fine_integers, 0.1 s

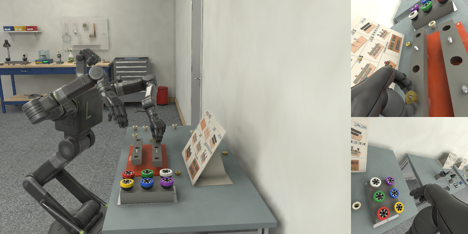R 473 -430 322, 0 0 -100, 88 -47 0, 96, tips 15 -12 123, 21 106 124, 4 106 125, -13 107 122, -28 104 102. L 491 11 91, -1 1 -100, -76 65 1, 21, tips 14 -29 124, 23 -65 125, 7 -66 125, -9 -41 57, -21 -40 52. Base. Camera 1093 -1653 706, -27 93 -26, 96 28 -1
47324,-43047,32197,-26904,-16125,5,9600,1495,-1204,12306,2111,10565,12424,395,10633,12532,-1254,10668,12163,-2815,10436,10223,49099,1133,9060,13041,-28544,-188,2122,1431,-2896,12366,2325,-6465,12480,659,-6572,12490,-941,-4079,5732,-2128,-4013,5195,0,0,0

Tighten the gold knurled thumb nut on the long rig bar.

47349,-43074,32161,-26913,-16130,15,9600,1492,-1200,12307,2112,10562,12425,393,10631,12533,-1256,10665,12164,-2816,10434,10224,49103,1033,9148,8410,-30216,-85,615,1762,-5775,11233,2188,-5089,11962,592,-5038,11860,-1043,-4166,5655,-2095,-4018,5178,1,-10,-4
